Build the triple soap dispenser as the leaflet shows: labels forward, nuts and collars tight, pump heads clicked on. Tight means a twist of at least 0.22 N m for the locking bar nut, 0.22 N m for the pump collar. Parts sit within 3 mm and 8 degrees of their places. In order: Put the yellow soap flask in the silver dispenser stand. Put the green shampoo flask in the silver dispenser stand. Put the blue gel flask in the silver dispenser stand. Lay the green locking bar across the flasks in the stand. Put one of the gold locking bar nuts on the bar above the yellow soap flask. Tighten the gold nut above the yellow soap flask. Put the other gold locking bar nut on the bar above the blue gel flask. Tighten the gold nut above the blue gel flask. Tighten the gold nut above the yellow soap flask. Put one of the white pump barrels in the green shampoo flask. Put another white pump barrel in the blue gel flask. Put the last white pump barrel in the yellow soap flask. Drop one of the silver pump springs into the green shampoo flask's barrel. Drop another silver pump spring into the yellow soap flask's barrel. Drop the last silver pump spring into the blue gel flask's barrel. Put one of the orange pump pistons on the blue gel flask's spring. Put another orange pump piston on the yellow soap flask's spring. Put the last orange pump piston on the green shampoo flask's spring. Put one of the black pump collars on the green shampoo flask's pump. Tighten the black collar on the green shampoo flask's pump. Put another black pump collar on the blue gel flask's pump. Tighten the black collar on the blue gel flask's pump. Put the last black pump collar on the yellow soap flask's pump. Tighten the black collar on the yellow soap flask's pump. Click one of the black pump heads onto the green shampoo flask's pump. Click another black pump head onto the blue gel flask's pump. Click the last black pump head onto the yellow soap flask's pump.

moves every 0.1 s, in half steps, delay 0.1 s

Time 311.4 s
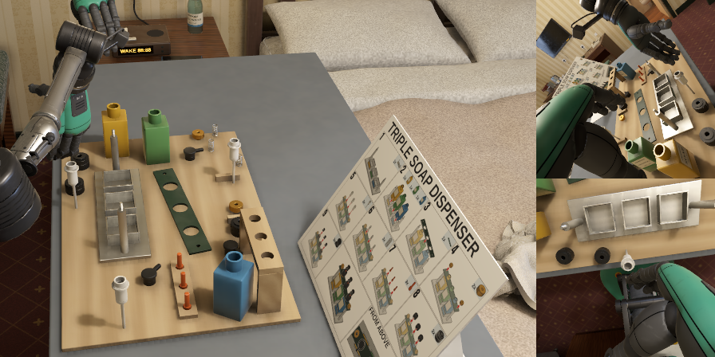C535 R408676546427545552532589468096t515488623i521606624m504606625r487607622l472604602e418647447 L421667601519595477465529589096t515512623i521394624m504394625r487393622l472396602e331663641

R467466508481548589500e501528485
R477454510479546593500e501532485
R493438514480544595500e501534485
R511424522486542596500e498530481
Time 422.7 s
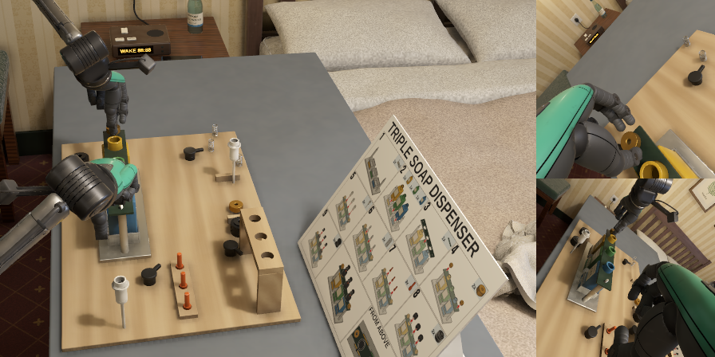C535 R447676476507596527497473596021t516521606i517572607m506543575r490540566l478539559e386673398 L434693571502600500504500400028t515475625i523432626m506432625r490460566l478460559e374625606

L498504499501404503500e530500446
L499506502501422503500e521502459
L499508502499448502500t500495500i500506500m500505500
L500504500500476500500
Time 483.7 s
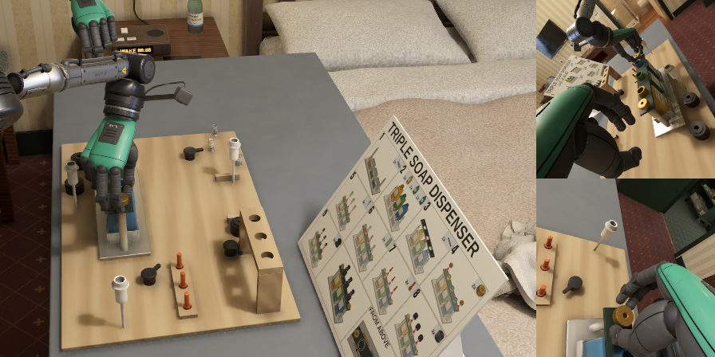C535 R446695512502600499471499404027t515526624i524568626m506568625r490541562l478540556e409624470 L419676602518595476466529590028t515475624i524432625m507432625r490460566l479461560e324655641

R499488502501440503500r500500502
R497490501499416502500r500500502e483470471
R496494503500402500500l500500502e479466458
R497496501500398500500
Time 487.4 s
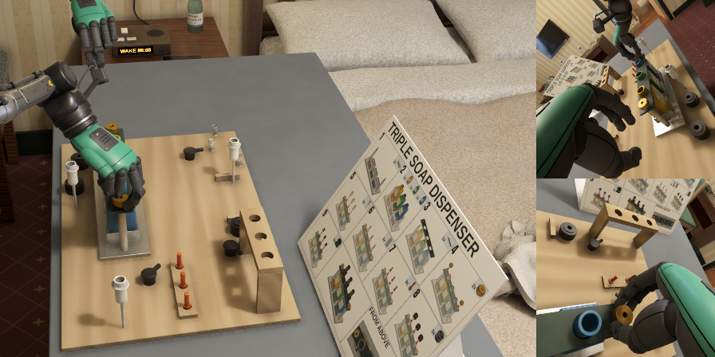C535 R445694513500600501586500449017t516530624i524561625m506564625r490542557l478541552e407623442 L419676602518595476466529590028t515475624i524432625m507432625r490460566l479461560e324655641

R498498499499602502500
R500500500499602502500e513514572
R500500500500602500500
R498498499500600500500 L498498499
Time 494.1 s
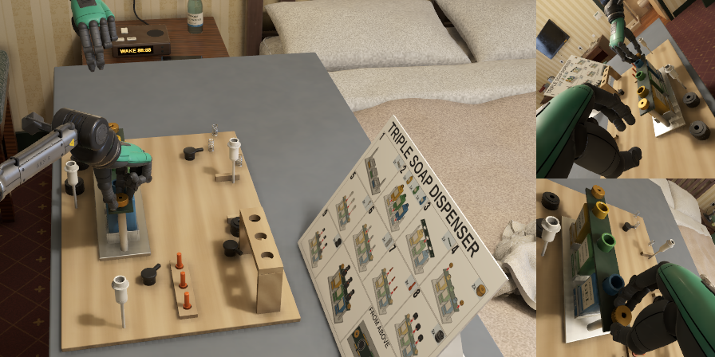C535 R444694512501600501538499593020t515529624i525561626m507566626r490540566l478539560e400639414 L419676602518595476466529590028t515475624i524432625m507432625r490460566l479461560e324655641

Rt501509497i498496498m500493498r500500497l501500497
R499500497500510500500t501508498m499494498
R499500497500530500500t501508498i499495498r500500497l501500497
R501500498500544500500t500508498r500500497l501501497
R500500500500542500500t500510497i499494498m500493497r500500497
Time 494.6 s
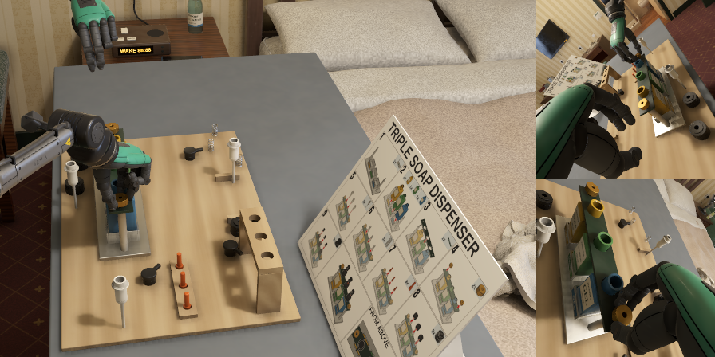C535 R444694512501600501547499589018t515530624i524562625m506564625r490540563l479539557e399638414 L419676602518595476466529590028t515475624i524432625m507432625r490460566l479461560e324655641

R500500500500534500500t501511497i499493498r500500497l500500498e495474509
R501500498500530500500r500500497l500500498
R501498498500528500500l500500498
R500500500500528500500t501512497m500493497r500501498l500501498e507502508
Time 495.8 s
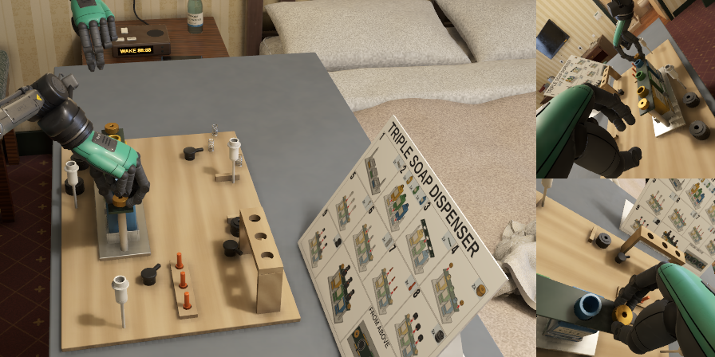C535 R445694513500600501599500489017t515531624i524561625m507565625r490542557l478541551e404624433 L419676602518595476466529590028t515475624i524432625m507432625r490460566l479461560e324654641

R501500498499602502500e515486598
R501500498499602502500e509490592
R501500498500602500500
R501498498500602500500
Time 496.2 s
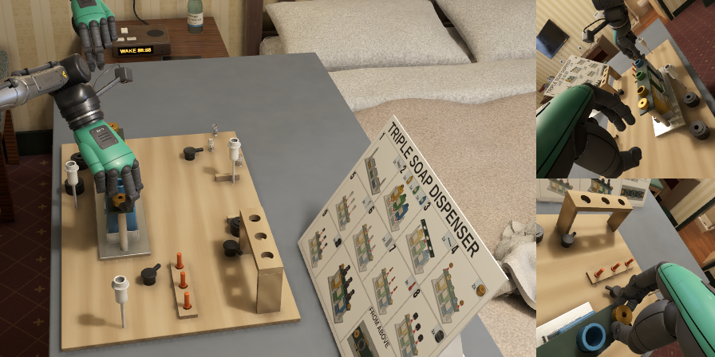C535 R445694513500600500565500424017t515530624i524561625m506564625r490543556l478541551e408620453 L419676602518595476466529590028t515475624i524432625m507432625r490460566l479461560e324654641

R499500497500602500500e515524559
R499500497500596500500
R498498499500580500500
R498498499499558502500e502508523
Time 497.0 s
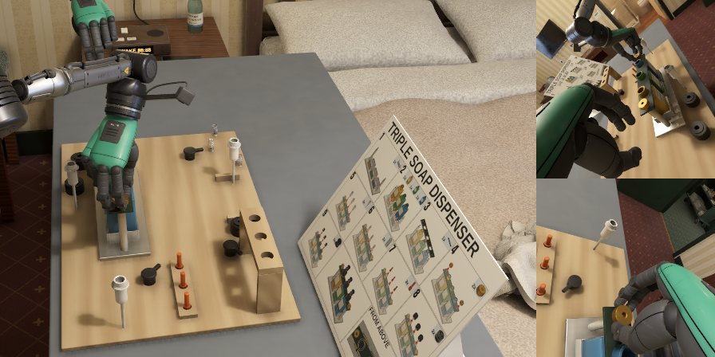C535 R445694512500600500470500405017t515530624i524560625m506564625r490543556l478541551e411626468 L419676602518595476466529590028t515475624i524432625m507432625r490460566l479461560e324654641

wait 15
Rt500510497i499496499m500494498
Rt500504499i500498499m500498499
Rt500499500i500501500m500501500
Rt500499500i500501500m500501500
Rt500498500i500502500m500502500
Rt500498500i500502500m500502500
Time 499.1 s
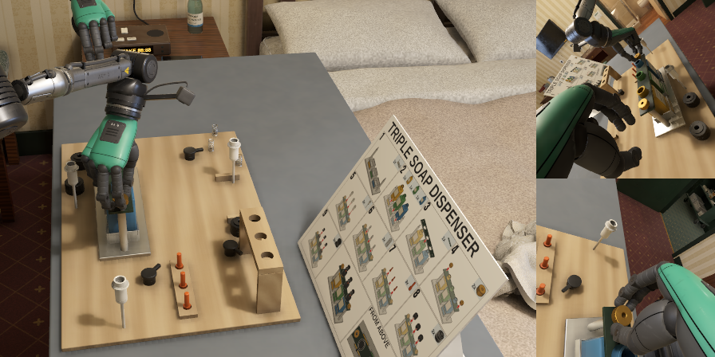C535 R445694512500600500470500405021t515528624i524562625m506566625r490543556l478541551e411626468 L419676602518595476466529590028t515475624i524432625m507432625r490460566l479461560e324654641

R500500500t500497500i500503500m500503500
Rt500499500m500501500
R500500500500498500500t500499500i500504500r500500503l501498503
R500496500500480500500r500499504l500498505
R499490502501456498500m500501500r500498507
R499488502501428498500i499501500e485470477
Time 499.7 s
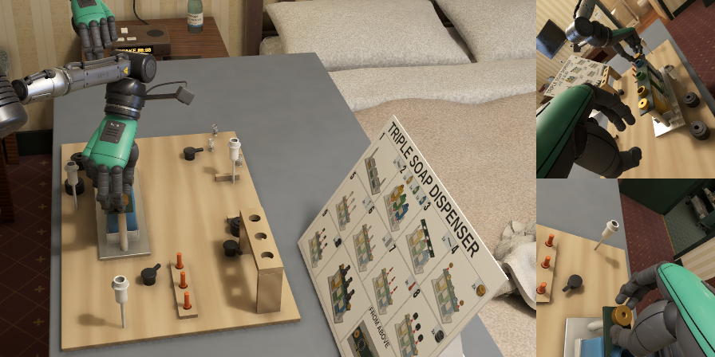C535 R445694512500600500476499403027t515526624i524567625m506568625r490542559l479540554e411626468 L419676602518595476466529590028t515475624i524432625m507432625r490460566l479461560e324654641

R497492501500410500500r500500503l501500502e482466466
R498496499500400500500r500500502e483470451
R498498499500398500500r500500502l500500502
R498498499501398498500l500500502
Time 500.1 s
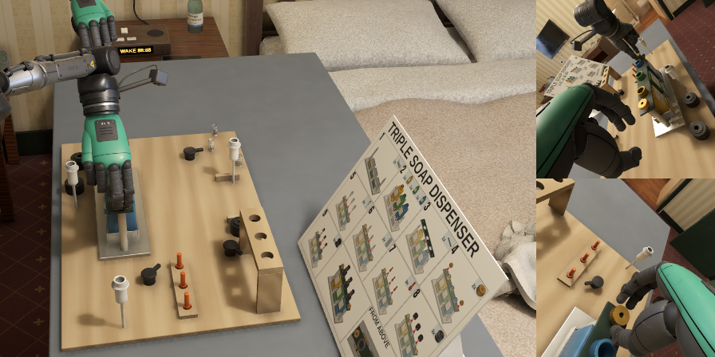C535 R445693512500600500536500407028t515526624i523568625m506569625r490541564l479539557e407620461 L419676602518595476466529590028t515475624i524432625m507432625r490460566l479461560e324654641

R497500501501398498500r500499501e483492419
R497498501500398500500l501500501
R498498499500400500500e481514405
R499500497500400500500l500500501
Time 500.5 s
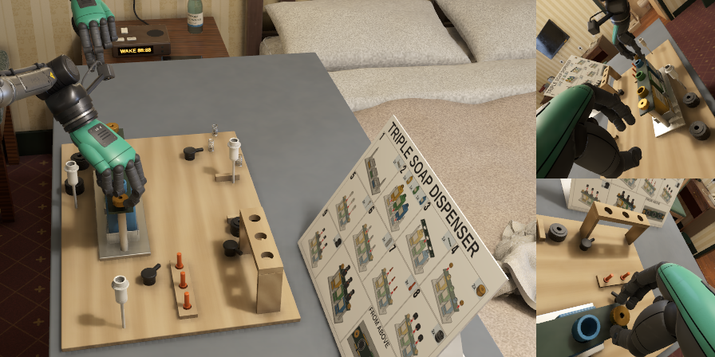C535 R445692513500600500590500457028t515526624i523568625m506569625r490540566l479539559e404618444 L419676602518595476466529590028t515475624i524432625m507432625r490460566l479461560e324654641

R499500497500398500500e479538401
R499500497500398500500
R499500497502400501500e480552417
R500502496502404501500
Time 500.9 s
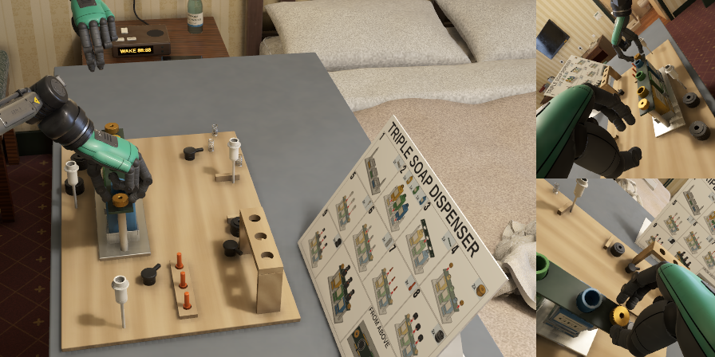C535 R444692513500600499595500530028t515526624i523568625m506569625r490540566l478539560e400626424 L419676602518595476466529590028t515475624i524432625m507432625r490460566l479461560e324654641

R502504496503408499500
R504506497502420501500e501544471
R504508497502434501500
R502506501504456502500t500504500i500496500m500495500
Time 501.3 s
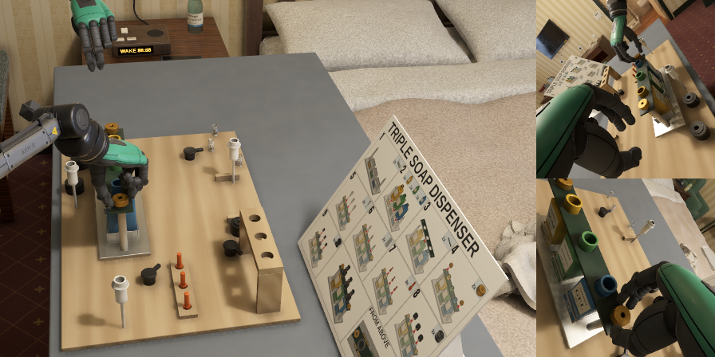C535 R444693512501600500556500583028t515526624i523568625m506569625r490540566l478539560e399636414 L419676602518595476466529590028t515475624i524432625m507432625r490460566l479461560e324654641

R500506500502480501500
Rt500504500i500496500m500495500
Rt500504500i500496500m501500500
Rt500499500i500496500m500501500
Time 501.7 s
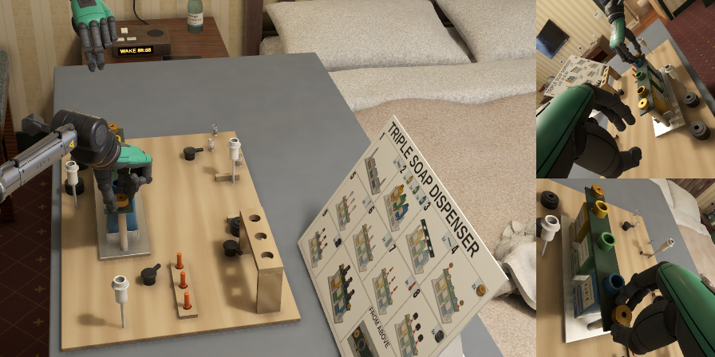C535 R445694512501600501538499592021t515529624i523564625m506565626r490540566l478539560e400639414 L419676602518595476466529590028t515475624i524432625m507432625r490460566l479461560e324654641

Rt501502499i500499499m500498499
Rt501507498i500498499m500494498r500500499l501500498
Rt501508498r500500497
R500498500500514500500t501508498i499497499l501500497
R500498500500538500500t501509498m499495498r500500497e490474502
R498498499499560502500i499497499r500500497l501500497
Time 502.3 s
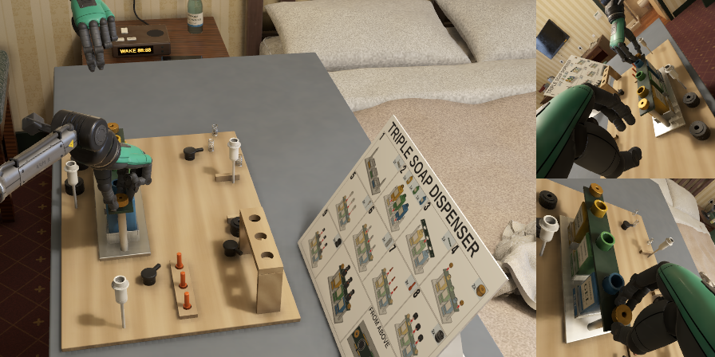C535 R445694512501600501542499591019t515530624i524563625m507564625r490540563l479539558e400639414 L419676602518595476466529590028t515475624i524432625m507432625r490460566l479461560e324654641

R498500499499574502500r500500497e498468517
R499500502500584500500i499495499m500494498r500500497l500500498
R501498503500594500500t502509498r500500497l500500498
R501498503500602500500t502511497i499494498m500493498l500500498
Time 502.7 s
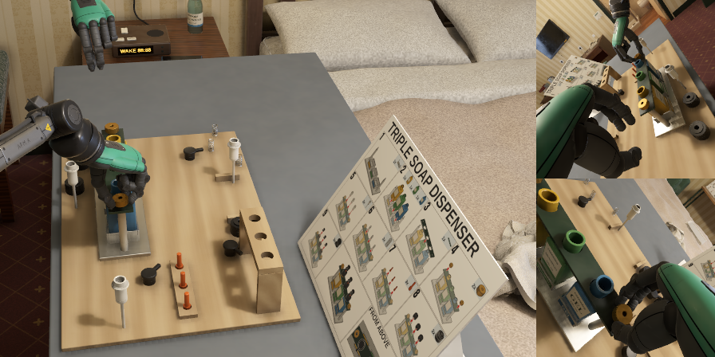C535 R444694512500600500581500559018t514531624i524563625m506564625r490540560l479539555e399632417 L419676602518595476466529590028t515475624i524432625m507432625r490460566l479461560e324654641

R501500503498604499500t502512497i499494498r500501498l500501498
R502498501498604499500
R502498501500604500500l500501499e523468604
R502500501500604500500r499501499l500501499
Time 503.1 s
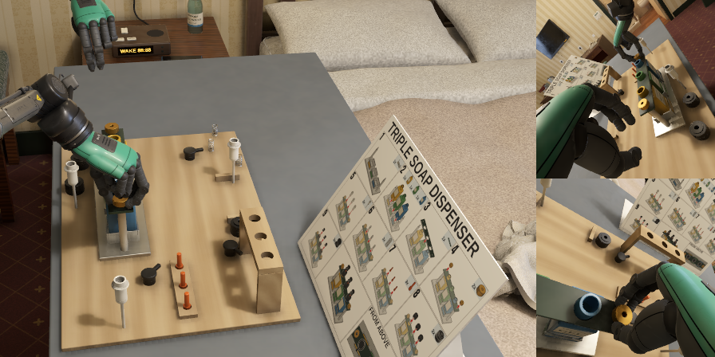C535 R445694513500600501599500489018t514530624i524563625m506563625r491540557l479540552e404624433 L419676602518595476466529590028t515475624i524432625m507432625r490460566l479461560e324654641

R500498500499604502500e517488599
R500500500499604502500e511492593
R500500500499604502500r500502499l500501499
R500498500499604502500
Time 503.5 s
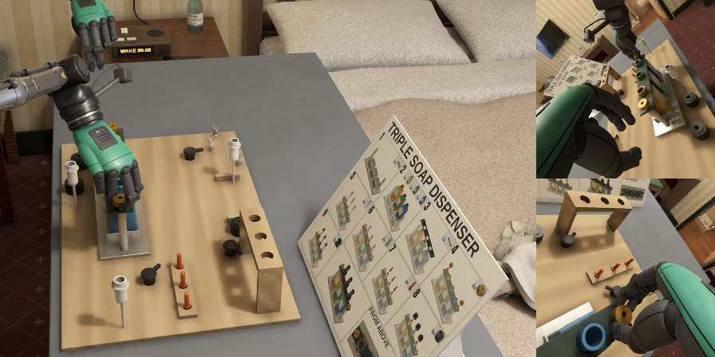C535 R445694512501600501564500423018t514530624i524562625m506563625r490541557l478541551e408621453 L419676602518595476466529590028t515475624i524432625m507432625r490460566l479461560e324654641

R500498500498602504500e514524561
R500498500501596503500
R500498500501580503500
R498498499501560503500e500504527
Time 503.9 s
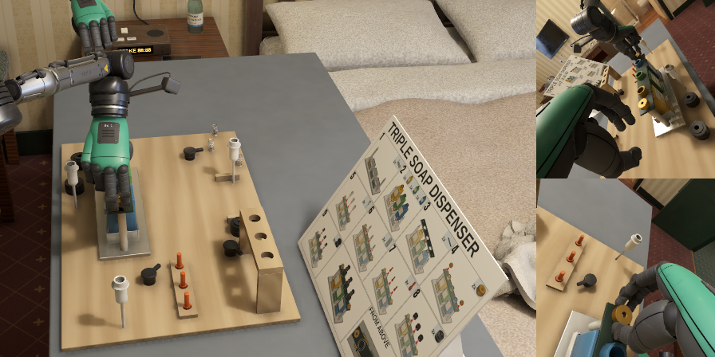C535 R445694512501600500496500400018t514530624i524562625m506564625r490543556l478542550e410625465 L419676602518595476466529590028t515475624i524432625m507432625r490460566l479461560e324655641

R498498499501532503500
hold
Rt503510497i499497499m500495498
R500498500500500500500t503509497m500496498
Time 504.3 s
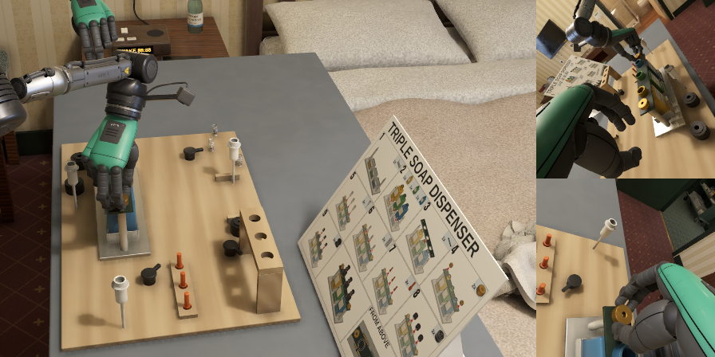C535 R445694512500600500469500405018t514530624i524562625m506563625r490543556l478542550e410626469 L419676602518595476466529590028t515475624i524432625m507432625r490460566l479461560e324655641

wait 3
Rt502506499i499497500m500496499
Rt501502500i500499500m500499500
Rt500499500i500501500m500501500
Rt500499500m500501500
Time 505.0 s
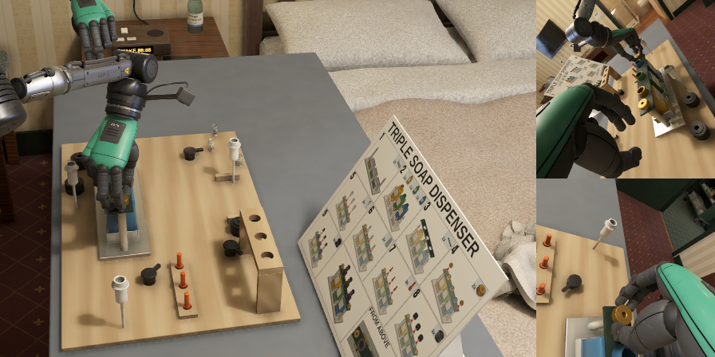C535 R445694512500600500469500405020t514529624i524564625m506565626r490543556l478542550e410626469 L419676602518595476466529590028t515475624i524432625m507432625r490460566l479461560e324655641

Rt500498500i500502500m500502500
Rt500498500i500502500m500502500
hold
Rm500502500r500499502l500499501
R498500499500496500500t501499500i500501500r500498504l500499503
R498496499500476500500i500502500r500499503l501498506
R500490500500452500500m501500500r500499506l501499504
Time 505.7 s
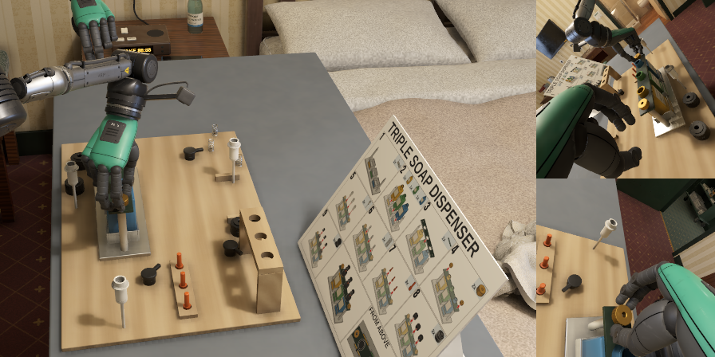C535 R445694512500600500470500405026t514527624i524566625m506568626r490542558l478541552e410626469 L419676602518595476466529590028t515475624i524432625m507432625r490460566l479461560e324655641

R499490502500428500500t500499500
R497494501500408500500r500499504l500500502e483468462
R498496499500400500500r500500502
R498498499501398498500r500500502l500500502
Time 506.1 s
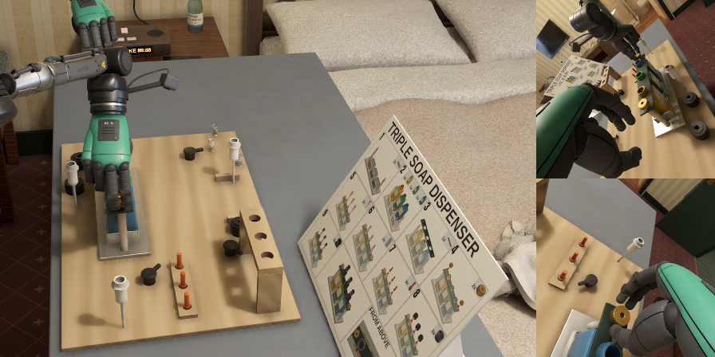C535 R445693512500600500519500402027t515526624i524568625m507568626r490540564l478540556e408621464 L419676602518595476466529590028t515475624i524432625m507432625r490460566l479461560e324654641

R497500501501398498500r500500502l500500502e483484428
R497498501500398500500
R498498499500398500500e481502409
R498498499501398498500l501499501
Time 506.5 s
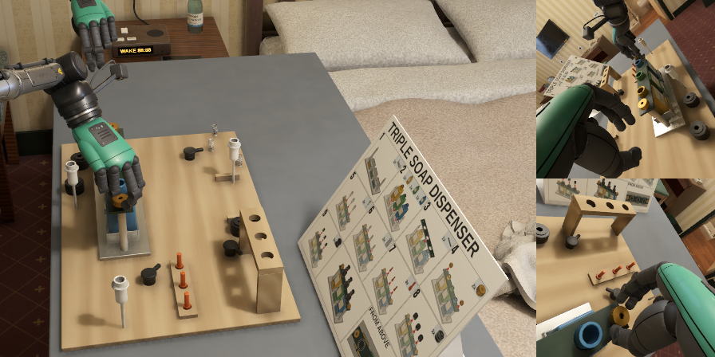C535 R445693513500600500581500442028t515526624i524568625m507568626r490540566l478540559e405618449 L419676602518595476466529590028t515475624i524432625m507432625r490460566l479461560e324654641

R497500496501398498500e480528400
R499500497500398500500
R499500497500398500500e480548409
R499500497502400501500
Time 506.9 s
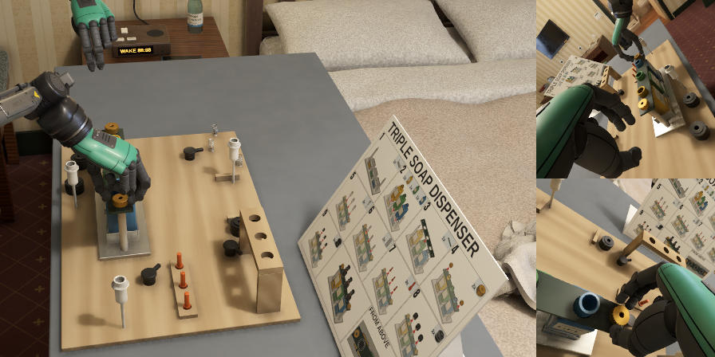C535 R445693513500600500599500514028t515526624i524568625m507568626r490540566l479539560e401623428 L419676602518595476466529590028t515475624i524432625m507432625r490460566l479461560e324654641

R499502497502404501500
R502504496502408501500
R504506497502420501500e503544477
R503508499504436502500m500498499
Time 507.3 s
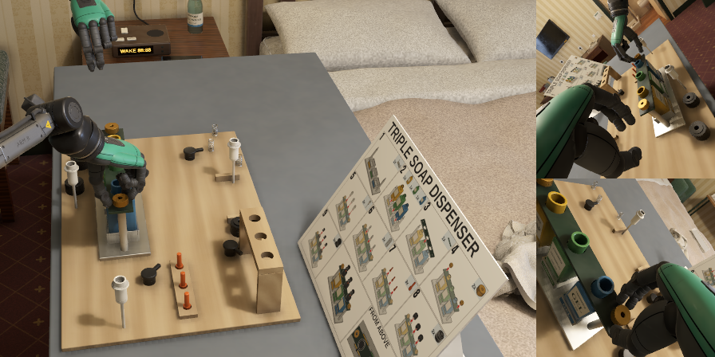C535 R444693512501600499566500575028t515526624i524568625m507568626r490540566l479539560e399634415 L419676602518595476466529590028t515475624i524432625m507432625r490460566l479461560e324654641

R502508501502458501500t500504500i500496500m500494499
R501504498502482501500m500495500
Rt500504500i500496500m500496500
Rt500499500i500496500m500501500
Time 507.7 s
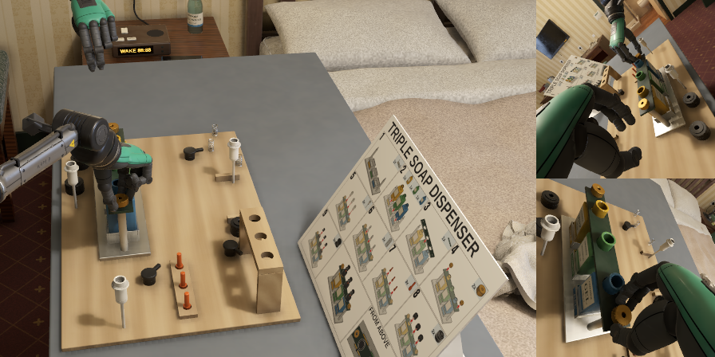C535 R445694512501600501538499593022t515528624i524565625m507564625r490540566l479539560e400639414 L419676602518595476466529590028t515475624i524432625m507432625r490460566l479461560e324654641

Rt500501500i500499500m500498500
Rt501506498i499498499m499496498r500500499l500500499
Rt501510498i499496499m499494498r500500497l500500497
Ri499496499l501500497
R498500499500516500500r500500497
R500500500500540500500i500495498r500500497l501501497e492472507
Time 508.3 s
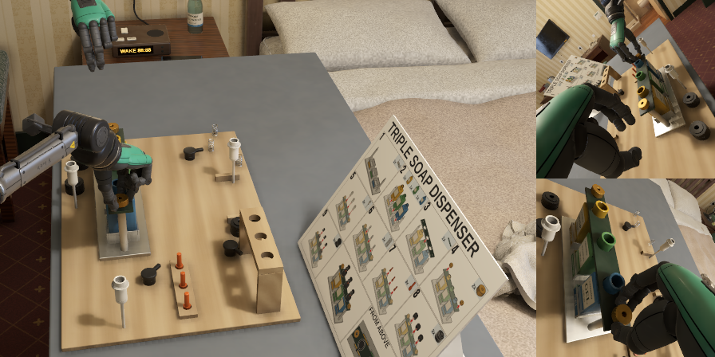C535 R445694512500600501538499592019t515530624i523564625m506564625r490540564l479539557e400640414 L419676602518595476466529590028t515475624i524432625m507432625r490460566l479461560e324654641

R500500500497562501500r500500497
R497500501497576501500r500500497l500500498e500468518
R499500502500586500500t502509498i499495499m500494498r500500497l500500498
R499500502500596500500t502511497i498494499l500500498
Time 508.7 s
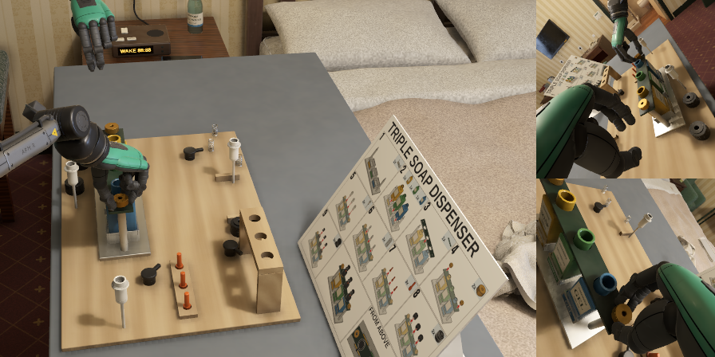C535 R445694512500600500571500570018t514530624i524564625m506564625r490540560l479540554e399633416 L419676602518595476466529590028t515475624i524432625m507432625r490460566l479461560e324654641

R499500502500602500500t503512496m500493497r500501498l500501498
R501500503498604499500i499493498
R501500503498604499500i499493498r499501499l500501499e525458600
R501498503498602499500m500494498r499501499l500501499
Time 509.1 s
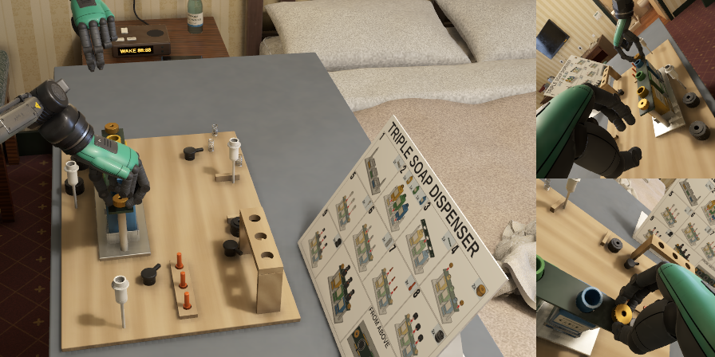C535 R445695512500600501600500506018t514530624i524563625m506563625r491541558l479540552e403626429 L419676602518595476466529590028t515475624i524432625m507432625r490460566l479461560e324654641

R502498501498602499500e519478602
R502498501499604502500e517488599
R502498501499604502500i499495498r500501499e511492593
R502498501499604502500
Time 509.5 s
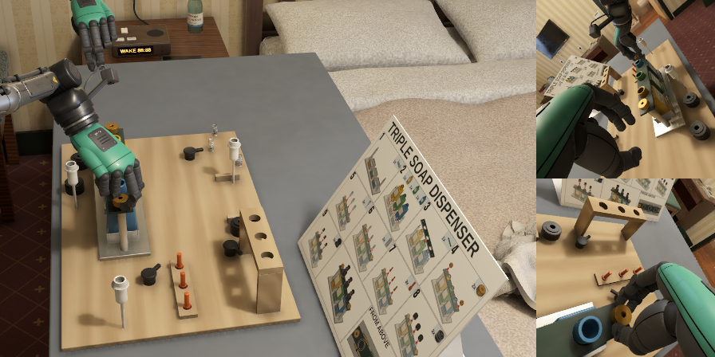C535 R445694512501600501577500436018t514529624i524562625m506562625r490541557l478541551e407621449 L419676602518595476466529590028t515475624i524432625m507432625r490460566l479461560e324654641

R502498501499604502500e513518570
R502498501499604502500
R500498500499596502500
R501498498501578503500e509520530
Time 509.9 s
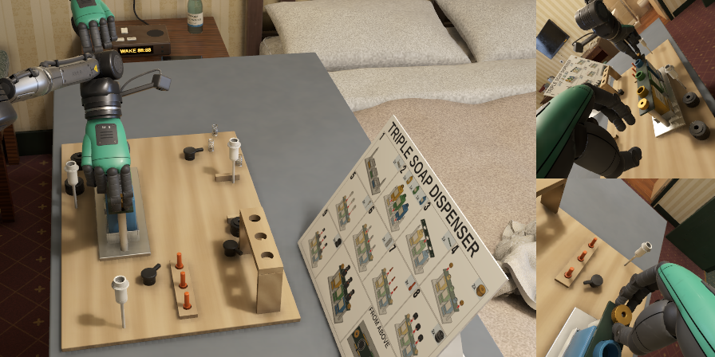C535 R445694512501600500512500401018t513529624i524562625m506562625r490542556l478541551e410624464 L419676602518595476466529590028t515475624i524432625m507432625r490460566l479461560e324654641

R501498498502556501500t505514497r500501499
R500498500502528501500
hold
hold
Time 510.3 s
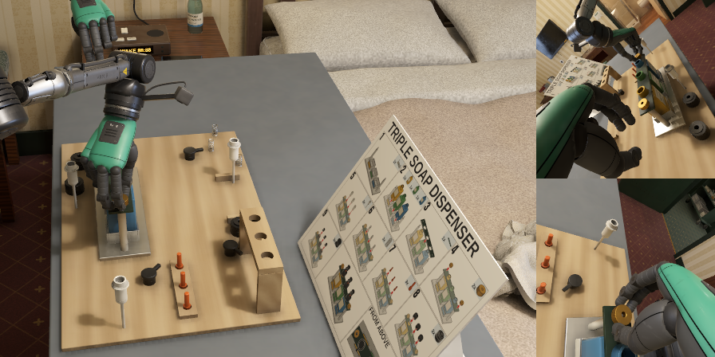C535 R445694512501600500470500404018t514530624i524563625m506563625r490543556l478541551e411627468 L419676602518595476466529590028t515475624i524432625m507432625r490460566l479461560e324654641

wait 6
Rt502507498i499497499m500497499
Rt500499500i500499500m500499500
Ri500501500m500501500
Rt500499500i500502500m500502500
Rt501499500i500503500m500503500
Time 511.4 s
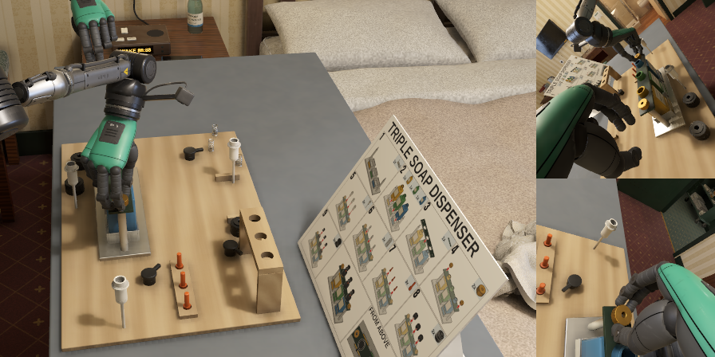C535 R445694512500600500470500405021t513528624i524563625m506563625r490543556l478541551e411627468 L419676602518595476466529590028t515475624i524432625m507432625r490460566l479461560e324654641

R500500500t501498500i500503500m500503500
Ri500501500
Rm500502500r500499502l500499501
R499496502500488500500i500501500r500498504l500499503e494490504
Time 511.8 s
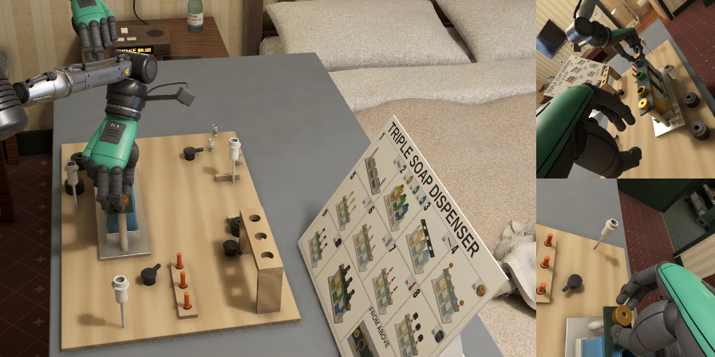C535 R446694512500600500470500405026t514526624i524567625m506567625r490543556l478541551e411627468 L419676602518595476466529590028t515475624i524432625m507432625r490460566l479461560e324654641

R499492502500466500500l500499503
R497490501500440500500t501499500r500499506l501499505
R498492499500416500500
R498494499500402500500i500501501r500500504l500500503e484470458
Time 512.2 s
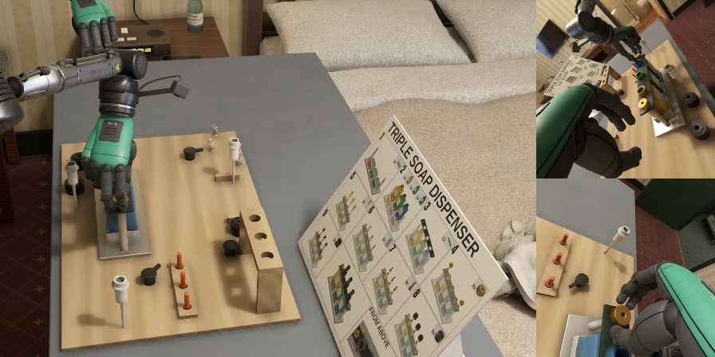C535 R445693512500600500494500400027t514526624i524567625m506568625r490541561l478540555e410624466 L419676602518595476466529590028t515475624i524432625m507432625r490460566l479461560e324655641

R499496502500398500500r500500502l500500502
R499498502501400498500r500500502l500500502e482478434
R498500499501400498500
R498500499500398500500r500500501
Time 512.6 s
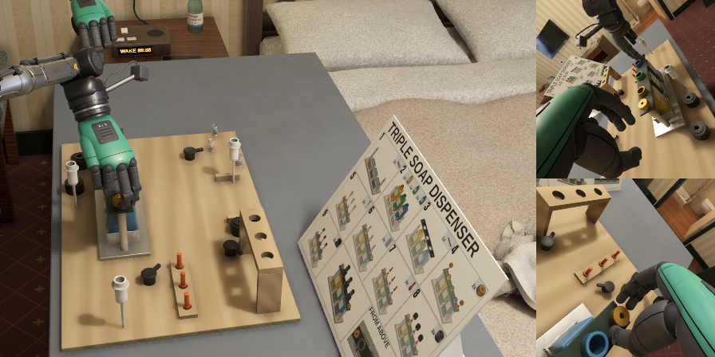C535 R445693513500600500562501422028t515525624i524568626m506568625r490540565l478540558e406619455 L419676602518595476466529590028t515475624i524432625m507432625r490460566l479461560e324655641

R498500499500398500500e483508406
R498498499501398498500
R496498498501398498500e478532399
R497502496500398500500
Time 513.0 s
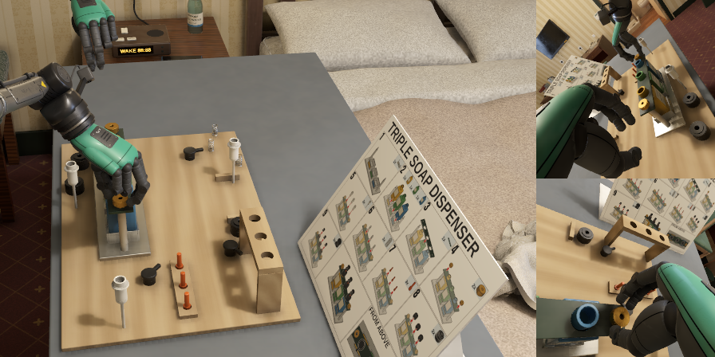C535 R445692513500600500599500486028t515525624i524568626m506568625r490541566l478540559e403620436 L419676602518595476466529590028t515475624i524432625m507432625r490460566l479461560e324654641

R500502496502398501500e479552415
R502502496502402501500
R501502498502408501500
R501504498502414501500
